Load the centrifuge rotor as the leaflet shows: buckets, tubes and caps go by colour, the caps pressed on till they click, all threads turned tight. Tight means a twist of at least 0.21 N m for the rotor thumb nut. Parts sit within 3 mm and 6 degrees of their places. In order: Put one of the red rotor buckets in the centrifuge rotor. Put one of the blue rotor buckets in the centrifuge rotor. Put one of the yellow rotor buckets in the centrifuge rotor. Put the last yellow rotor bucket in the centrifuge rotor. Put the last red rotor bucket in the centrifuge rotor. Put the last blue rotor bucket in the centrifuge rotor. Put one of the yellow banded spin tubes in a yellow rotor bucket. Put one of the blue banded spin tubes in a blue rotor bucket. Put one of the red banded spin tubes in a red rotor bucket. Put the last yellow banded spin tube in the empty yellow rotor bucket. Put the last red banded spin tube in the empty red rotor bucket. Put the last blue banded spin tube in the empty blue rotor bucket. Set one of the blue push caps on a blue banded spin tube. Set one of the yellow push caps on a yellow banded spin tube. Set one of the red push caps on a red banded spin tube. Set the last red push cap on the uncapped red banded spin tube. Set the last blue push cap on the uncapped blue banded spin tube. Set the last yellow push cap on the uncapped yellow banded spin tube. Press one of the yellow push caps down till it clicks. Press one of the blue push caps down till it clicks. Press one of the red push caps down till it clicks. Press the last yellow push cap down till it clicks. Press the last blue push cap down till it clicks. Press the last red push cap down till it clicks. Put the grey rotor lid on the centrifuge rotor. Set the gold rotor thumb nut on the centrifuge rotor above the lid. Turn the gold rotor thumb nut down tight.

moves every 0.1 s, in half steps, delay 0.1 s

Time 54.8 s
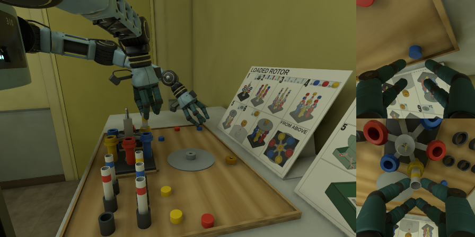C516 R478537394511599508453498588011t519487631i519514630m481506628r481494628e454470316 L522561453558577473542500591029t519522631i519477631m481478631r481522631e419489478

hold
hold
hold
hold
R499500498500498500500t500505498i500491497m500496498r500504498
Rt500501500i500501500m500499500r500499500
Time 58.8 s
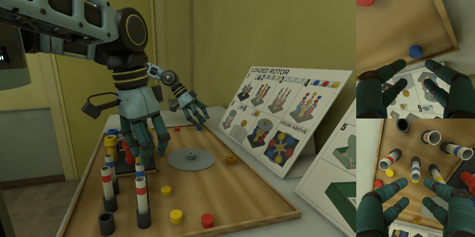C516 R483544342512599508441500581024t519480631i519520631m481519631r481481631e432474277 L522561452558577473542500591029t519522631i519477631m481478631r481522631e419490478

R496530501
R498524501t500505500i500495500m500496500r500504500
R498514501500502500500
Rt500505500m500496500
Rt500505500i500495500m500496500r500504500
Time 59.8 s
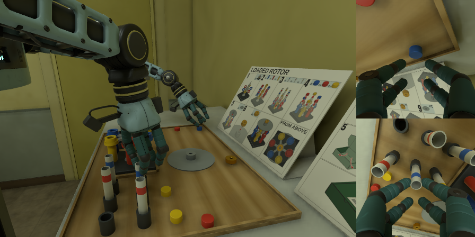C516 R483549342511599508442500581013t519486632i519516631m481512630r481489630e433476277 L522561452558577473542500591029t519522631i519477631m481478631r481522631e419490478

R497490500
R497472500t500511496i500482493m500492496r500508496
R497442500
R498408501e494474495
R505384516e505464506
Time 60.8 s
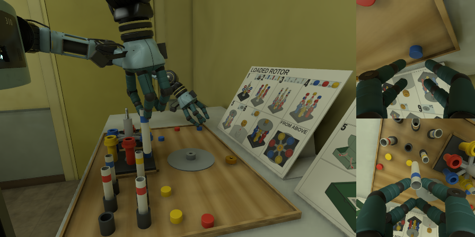C516 R486522354511599508442500582011t519487631i519515631m481506628r481494628e437467283 L522561452558577473542500591029t519522631i519477631m481478631r481522631e419490478

R477476632
R461494622
R458508597
R465516566e519496546
R478518537
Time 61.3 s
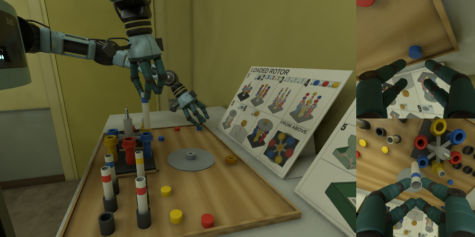C516 R481519378512599507443501582011t519487631i519515631m481506628r481494628e448463301 L522561453558577473542500591029t519522631i519477631m481478631r481522631e419489478

hold
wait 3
R497498500
hold
R499502498503498500500
R502506499505498504500
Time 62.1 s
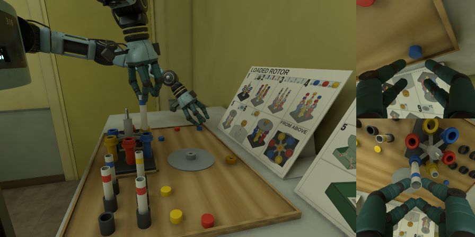C516 R479521382511599508442500582011t519487631i519515631m481506628r481494628e449463304 L522561453558577473542500591029t519522631i519477631m481478631r481522631e419489478

R504514499
R503518500
R500530500
R497544500
R497556500
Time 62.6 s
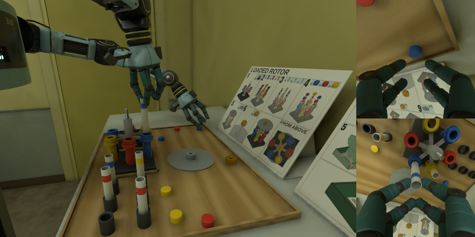C516 R480524382510599510442497581011t519487631i519515631m481506628r481494628e449464304 L522561453558577473542500591029t519522631i519477631m481478631r481522631e419489478

R497564500
R499562498
R497556500
R497544500
R497532500
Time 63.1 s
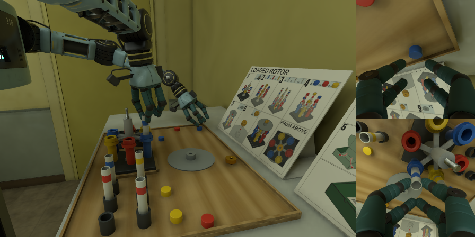C516 R480536382510599510442497581011t519487631i519515631m481506628r481494628e450470304 L522561453558577473542500591029t519522631i519477631m481478631r481522631e419489478

R497518500
R497508500
hold
Rt500510497i500482492
hold
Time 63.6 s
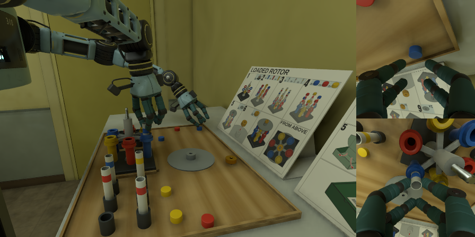C516 R480540382510599510442497581011t519487631i519514631m481506628r481494628e451471304 L522561453558577473542500591029t519522631i519477631m481478631r481522631e419489478

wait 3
R499500498
hold
hold
Rt500505498i500491496m500496498r500504498
R497500500501498502500t500501500i500501500m500501500r500501500
R497500500501496502500t500498500i500502500m500502500r500498500
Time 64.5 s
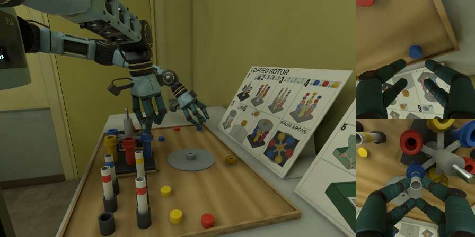C516 R480540382510599510442497581011t519487631i519514631m481506628r481494628e451471304 L522561453558577473542500591029t519522631i519477631m481478631r481522631e419489478

R497496500500494500500t500496500i500504500m500504500r500496500
R497484500t500492500i500506500m500507501r500492501
R498468497m500509502r500490502
R499456486502496499500t500496500i500502500m500509503r500491503
R500454467502492499500r500493502
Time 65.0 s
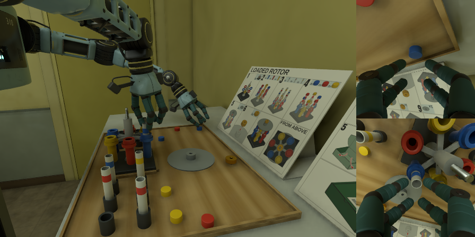C516 R480539382509599511439497580024t519480631i519521631m481513629r481488629e450471304 L522561453558577473542500591029t519522631i519477631m481478631r481522631e419489478

R504462435500482500500t500501499m500504501e474486445
R507474407499474498500t500501500i500499500e464490432
R510488387497470500500m500502500
R509498378497468500500r500499500
R509506376497466500500
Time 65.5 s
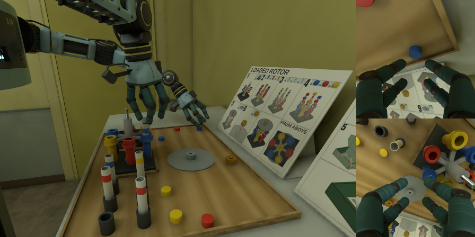C516 R481532368509599512430497571025t519480631i519521631m481519631r481481631e445468292 L522561453558577473542500591029t519522631i519477631m481478631r481522631e419490478

R507514377499466498500
R509522378498466497500
R508528381498468497500
R507536392498470497500
R506542408497474500500
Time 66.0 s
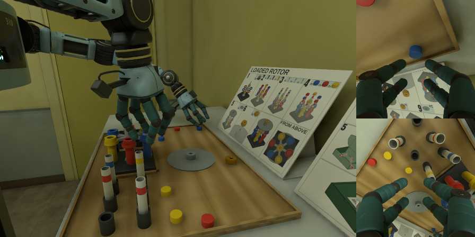C516 R483535343507599513415499553024t519480631i519520631m481520631r481480631e432472276 L522561452558577473542500591029t519522631i519477631m481478631r481522631e419490478

R502542436497482500500
R501534462
R498522484499496498500
hold
hold
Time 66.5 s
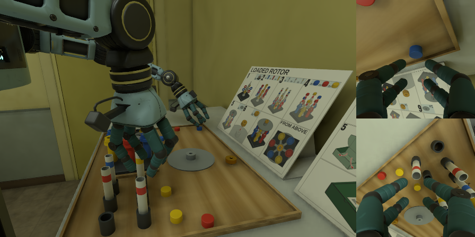C516 R484543330506599513409500542024t519480631i519520631m481520631r481480631e425475271 L522561452558577473542500591029t519522631i519477631m481478631r481522631e419490478

hold
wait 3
R498498504
hold
hold
hold
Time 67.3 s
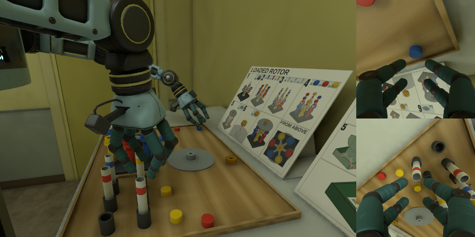C516 R484543330506599513409500542024t519480631i519520631m481520631r481480631e425476271 L522561452558577473542500591029t519522631i519477631m481478631r481522631e419490478

hold
R496502501
R493508500500498500500
R493520500
R494530499
R497530500
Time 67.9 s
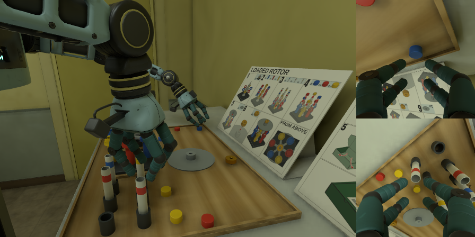C516 R484545330506599513409500541024t519480631i519520631m481520631r481480631e425476271 L522561452558577473542500591029t519522631i519477631m481478631r481522631e419490478

R497522500t500506500i500495500m500495500r500504500
R498512501
R497504500498502501500t500506499i500495499r500504500
R498500501t500505499i500494499m500495500r500504500
R498498501500502500500t500501500i500499500m500495500r500504500
